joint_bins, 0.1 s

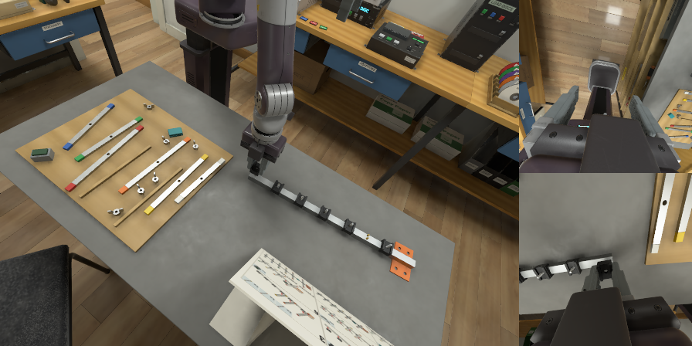R joints 38 34 36 84 0 26 47, 382 -436 69, 1 0 -100, -100 -9 -1, 25. L joints -29 10 0 115 0 55 29, 350 25 321, 0 0 -100, 0 -100 0, 94. Torso joints 802. Base. Camera 530 -801 593, -20 54 -81, 82 55 16

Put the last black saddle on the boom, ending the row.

128 129 128 128 128 127 128 1 128 128 128 128 128 128 128 255 128 128 128 128
